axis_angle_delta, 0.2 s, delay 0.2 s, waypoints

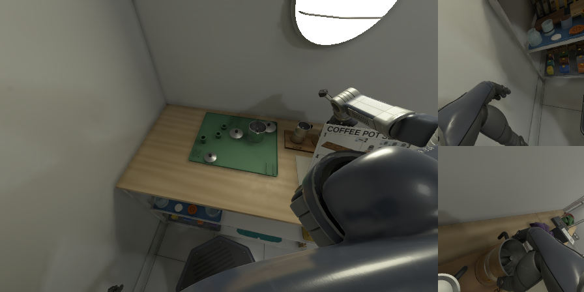R 342 -726 918, 0 -1 -100, 1 -100 1, 62, tips 16 8 124, 24 85 125, 6 84 125, -10 43 56, -22 42 51. L 139 363 601, 0 0 -100, -100 -10 0, 96, tips 15 12 123, 21 -106 124, 4 -106 125, -13 -107 122, -28 -104 102. Base. Camera 97 -31 1460, 55 -25 -80, -41 -91 0

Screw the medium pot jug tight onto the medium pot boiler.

right position: 0.0 0.0 -0.2; rotation: 0.01 -0.01 -1.00 40.1; gripper: 4.8; thumb: 0.4 4.5 -1.1; index: -0.2 -2.5 -0.4; middle: 0.0 -2.4 -0.6; ring: 0.0 0.0 0.0; little: 0.0 0.0 0.0
left position: 0.1 0.0 0.0; rotation: 0.20 0.23 -0.95 0.5
base: 0.0 0.0 0.0
